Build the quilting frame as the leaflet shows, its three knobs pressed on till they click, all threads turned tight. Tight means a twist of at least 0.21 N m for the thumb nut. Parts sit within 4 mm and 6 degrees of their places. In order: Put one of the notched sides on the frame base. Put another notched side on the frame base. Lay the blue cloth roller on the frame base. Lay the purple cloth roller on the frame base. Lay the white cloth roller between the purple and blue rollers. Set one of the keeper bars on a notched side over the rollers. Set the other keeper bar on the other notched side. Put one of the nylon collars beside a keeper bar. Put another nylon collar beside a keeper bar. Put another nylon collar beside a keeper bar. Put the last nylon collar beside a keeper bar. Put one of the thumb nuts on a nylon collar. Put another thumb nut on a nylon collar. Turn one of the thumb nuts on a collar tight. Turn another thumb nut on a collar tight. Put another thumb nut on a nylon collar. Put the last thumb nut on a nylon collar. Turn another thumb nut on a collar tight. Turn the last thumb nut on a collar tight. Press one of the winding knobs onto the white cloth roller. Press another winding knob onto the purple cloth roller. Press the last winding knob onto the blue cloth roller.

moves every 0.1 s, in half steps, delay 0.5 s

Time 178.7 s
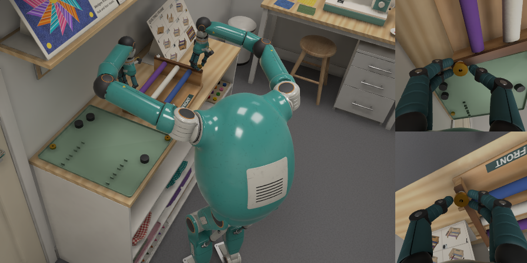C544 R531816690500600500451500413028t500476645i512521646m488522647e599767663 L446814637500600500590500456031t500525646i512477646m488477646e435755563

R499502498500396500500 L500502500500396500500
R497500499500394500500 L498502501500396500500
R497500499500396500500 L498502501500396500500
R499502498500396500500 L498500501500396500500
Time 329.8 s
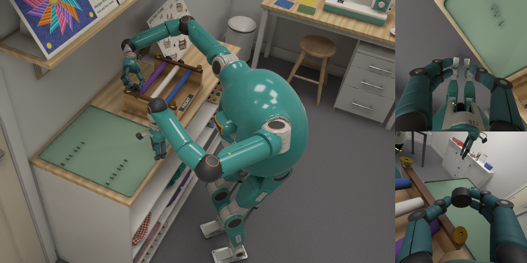C544 R456807635517530406419450469031t500475645i512523646m488523646e515767706 L484809536500600500464500593030t500524646i512477647m488477647e527764477

B500500421
B500499421
B500499421
B500500424
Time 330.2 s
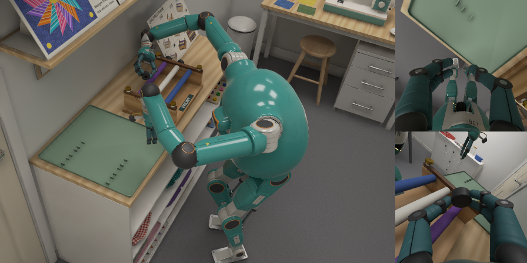C544 R469807661497530405415450487031t500475645i512523646m488523646e542767718 L476809559501600500484500599030t500524646i512477647m488477647e506764492

B500500428
B500500433
B500500440
B500500447
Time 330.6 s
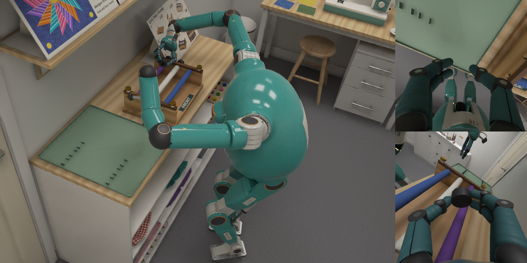C544 R491807688475530408414450507031t500475645i512523646m488523646e575767726 L473809587501600500508500600030t500524646i512477647m488477647e487764515

B500499456
B500500466
B500500476
B500500486
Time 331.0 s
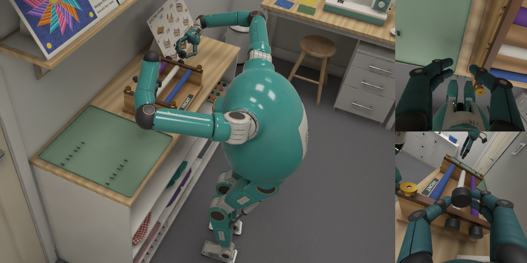C544 R515807706456530415417450525031t500475645i512523646m488523646e604767726 L476809611500600500528500596030t500524646i512477647m488477647e475764537

hold
hold
hold
hold
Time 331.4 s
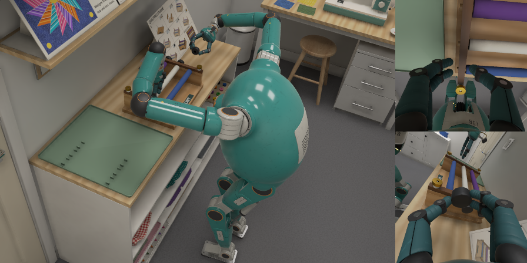C544 R528807714447530420420450534031t500475645i512523646m488523646e620767724 L480809623500600500538500592030t500524646i512477647m488477647e470764550

hold
R499526498 L500514493
R497556495 L499526488
R494578492500498500500 L499522491
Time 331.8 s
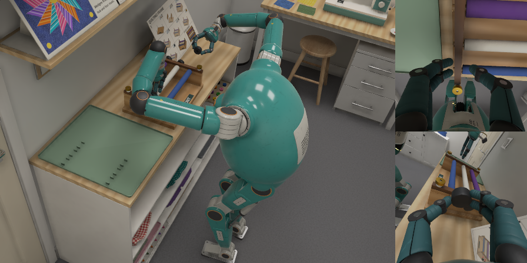C544 R529807714447530421421450534031t500475645i512523646m488523646e621767724 L480809624500600500539500592030t500524646i512477647m488477647e470764551

R492580488
R489558481
R488530472
R491510479
hold
